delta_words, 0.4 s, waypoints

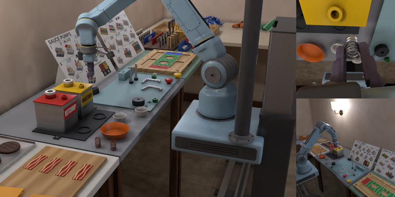R -234 510 1517, 1 100 0, 9 0 100, 19. Base. Camera 688, 0 38 93, 100 1 0

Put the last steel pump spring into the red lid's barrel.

R left 117 up 20 near 94 tipaway 0 close 19 B500500500
